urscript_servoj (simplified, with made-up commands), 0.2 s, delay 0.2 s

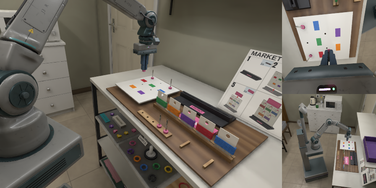R joints -15 38 -34 85 23 64 89, 623 -76 139, 0 0 -100, -91 40 0, 4. Torso joints 457. Base. Camera -79 -477 409, 76 45 -47, 53 -85 5
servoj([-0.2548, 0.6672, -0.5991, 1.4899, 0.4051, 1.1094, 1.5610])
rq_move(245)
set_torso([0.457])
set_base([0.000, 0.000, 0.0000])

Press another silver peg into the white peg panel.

servoj([-0.2513, 0.7816, -0.5627, 1.4638, 0.4625, 1.0247, 1.5666])
rq_move(255)
set_base([0.000, 0.000, 0.0002])
